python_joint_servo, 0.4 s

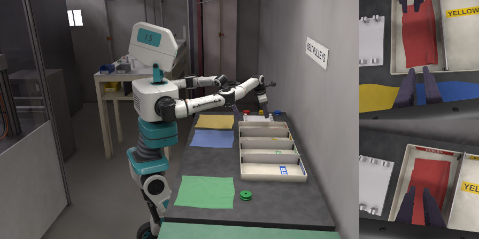R joints 95 8 -88 38 -94 76 55, 713 -101 118, 34 10 -94, -37 -90 -23, 18. L joints 87 9 -76 87 -117 91 50, 555 -34 119, 42 -9 -90, -38 -92 -9, 18. Torso joints 374. Base. Camera -388 -1737 844, 29 89 -36, 94 -33 -5
right.servo_j([1.667, 0.132, -1.532, 0.670, -1.644, 1.328, 0.965])
right.gripper.move(0.018)
left.servo_j([1.521, 0.155, -1.334, 1.512, -2.038, 1.595, 0.880])
left.gripper.move(0.018)
torso.move(0.374)
base.move(0.000, 0.000, 0.000)

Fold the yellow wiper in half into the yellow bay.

right.servo_j([1.667, 0.131, -1.532, 0.671, -1.644, 1.328, 0.966])
left.servo_j([1.522, 0.156, -1.334, 1.513, -2.037, 1.596, 0.881])
base.move(0.001, 0.000, 0.009)
